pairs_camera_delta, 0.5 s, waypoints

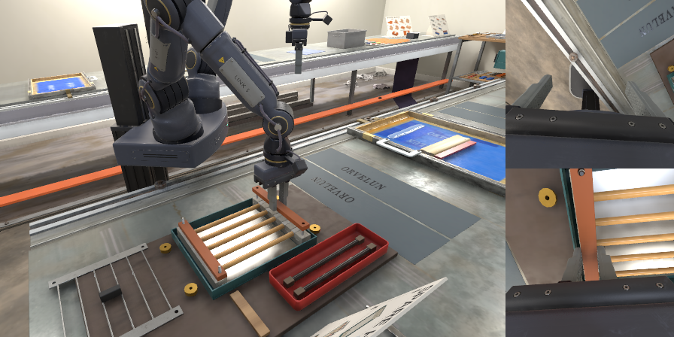R 64 89 800, 3 88 48, -84 29 -47, 21. L 156 -349 1075, 3 88 48, -13 48 -87, 110. Base. Camera 544, -3 -88 -48

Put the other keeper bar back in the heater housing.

R: position x=+1 y=+19 z=+12 grip=-21 | L: position x=+0 y=+0 z=+0 rotation rx=-0.1 ry=+0.0 rz=+0.0 | base forward=+0 left=+0 turn_left=+0.0
